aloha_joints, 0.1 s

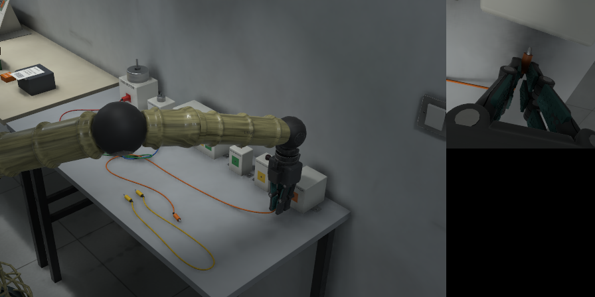R joints 127 48 24 65 -51 -74 -9, 822 -657 50, -6 -1 -100, 9 -100 0, 11. Torso joints 479. Base. Camera -80 -1534 1005, 53 67 -53, 79 -61 2
[2.222, 0.832, 0.412, 1.143, -0.896, -1.291, -0.151, 0.10, 0.479, 0.000, 0.000, 0.000]

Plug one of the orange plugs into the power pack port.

[2.217, 0.823, 0.416, 1.130, -0.888, -1.301, -0.154, 0.00, 0.479, 0.000, 0.000, 0.000]
